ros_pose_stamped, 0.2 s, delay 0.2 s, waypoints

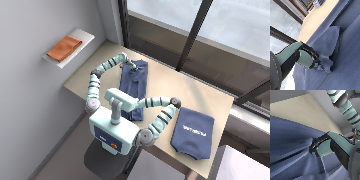R 340 61 13, 2 4 -100, 32 95 4, 3, tips 13 32 103, 18 47 104, 4 49 104. L 677 187 18, 1 -5 -100, -28 96 -5, 10, tips 12 -27 104, 18 -50 105, 4 -50 105. Base. Camera 7 -253 1151, 38 25 -89, 50 -87 -3
right_pose: {position: {x: 0.3398, y: 0.0609, z: 0.0130}, orientation: {x: 0.161, y: 0.987, z: 0.019, w: 0.005}}
right_gripper: {position: 0.0027}
right_thumb: {thumb_x: 0.0134, thumb_y: 0.0325, thumb_z: 0.1029}
right_index: {index_x: 0.0176, index_y: 0.0468, index_z: 0.1042}
right_middle: {middle_x: 0.0035, middle_y: 0.0488, middle_z: 0.1041}
left_pose: {position: {x: 0.6766, y: 0.1872, z: 0.0175}, orientation: {x: -0.144, y: 0.989, z: -0.024, w: 0.004}}
left_gripper: {position: 0.0099}
left_thumb: {thumb_x: 0.0120, thumb_y: -0.0275, thumb_z: 0.1041}
left_index: {index_x: 0.0178, index_y: -0.0499, index_z: 0.1055}
left_middle: {middle_x: 0.0036, middle_y: -0.0501, middle_z: 0.1051}
base: {forward: 0.0000, left: 0.0000, turn_left: 0.000}

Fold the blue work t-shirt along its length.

right_pose: {position: {x: 0.3210, y: 0.0988, z: 0.0109}, orientation: {x: 0.195, y: 0.981, z: 0.018, w: 0.004}}
right_gripper: {position: 0.0000}
right_thumb: {thumb_x: 0.0135, thumb_y: 0.0334, thumb_z: 0.1034}
right_index: {index_x: 0.0175, index_y: 0.0465, index_z: 0.1048}
right_middle: {middle_x: 0.0035, middle_y: 0.0478, middle_z: 0.1041}
left_pose: {position: {x: 0.6759, y: 0.1594, z: 0.0163}, orientation: {x: -0.075, y: 0.997, z: -0.023, w: 0.001}}
left_gripper: {position: 0.0093}
left_thumb: {thumb_x: 0.0121, thumb_y: -0.0281, thumb_z: 0.1044}
left_index: {index_x: 0.0174, index_y: -0.0514, index_z: 0.1053}
left_middle: {middle_x: 0.0036, middle_y: -0.0505, middle_z: 0.1048}
base: {forward: 0.0002, left: 0.0000, turn_left: 0.000}
